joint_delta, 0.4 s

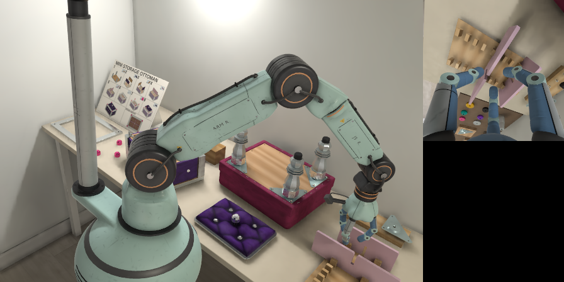R joints 44 47 86 3 44 -44, 411 -400 147, -1 0 -100, 100 -4 -1, 40, tips 0 -28 147, 24 14 146, -25 14 147. Torso joints 321. Base. Camera -473 -566 903, 66 55 -51, 66 -75 6

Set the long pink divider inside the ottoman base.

R500545496511455490500t500500499i501500500m500500500 B500500500
